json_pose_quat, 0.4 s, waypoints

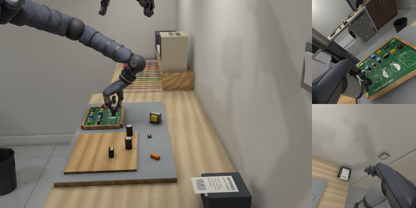R 591 12 528, 0 0 -100, 100 0 0, 96, tips 15 -12 123, 21 106 124, 4 106 125, -13 107 122, -28 104 102. L 346 469 93, 0 0 -100, 95 31 0, 0, tips 15 -35 124, 16 -56 126, 6 -45 67, -10 -41 59, -22 -40 54. Camera 878 -752 585, -26 91 -34, 96 27 -2
{"right": {"position": [0.591, 0.012, 0.528], "rotation": [0.000, -0.707, -0.707, 0.000], "gripper": 0.096, "thumb": [0.015, -0.012, 0.123], "index": [0.021, 0.106, 0.124], "middle": [0.004, 0.106, 0.125], "ring": [-0.013, 0.107, 0.122], "little": [-0.028, 0.104, 0.102]}, "left": {"position": [0.346, 0.469, 0.093], "rotation": [0.000, 0.586, 0.810, 0.001], "gripper": 0.000, "thumb": [0.015, -0.035, 0.124], "index": [0.016, -0.056, 0.126], "middle": [0.006, -0.045, 0.067], "ring": [-0.010, -0.041, 0.059], "little": [-0.022, -0.040, 0.054]}}

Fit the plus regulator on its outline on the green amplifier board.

{"left": {"position": [0.329, 0.490, 0.070], "rotation": [-0.001, 0.586, 0.810, 0.001], "thumb": [0.015, -0.041, 0.122], "index": [0.017, -0.049, 0.124], "ring": [-0.011, -0.042, 0.059], "little": [-0.021, -0.040, 0.054]}}
